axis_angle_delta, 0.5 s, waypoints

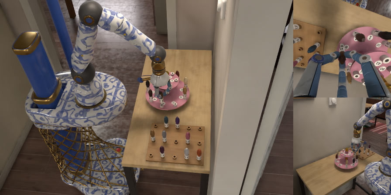R 415 23 954, 0 0 -100, 24 97 0, 14, tips 0 -15 146, 13 7 146, -13 8 146. Base. Camera 601 -1028 2070, -16 67 -73, 99 15 -9

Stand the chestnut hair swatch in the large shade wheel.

position: 0.1 0.0 -0.6; gripper: 0.0; thumb: 0.0 0.8 -0.3; index: -1.0 -0.6 -0.5; middle: 1.0 -0.6 -0.5
base: 0.0 0.0 0.0
